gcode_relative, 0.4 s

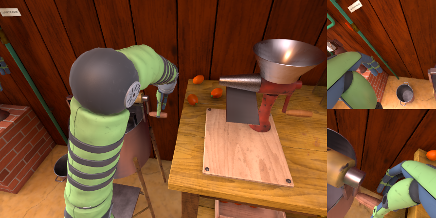R 368 -594 877, -3 25 -97, 79 -59 -18, 54, tips 15 6 146, 23 75 144, 6 75 143. L 569 -69 1112, 0 0 -100, -100 0 0, 118, tips 15 27 141, 23 -110 144, 6 -110 144. Camera -238 -352 1440, 70 -30 -65, -44 -89 -6

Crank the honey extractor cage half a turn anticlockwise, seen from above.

T1 G91 G1 X0.0 Y6.3 Z-28.0 A0.0 B0.0 C0.0 S53.5
T2 G91 G1 X0.0 Y0.1 Z0.0
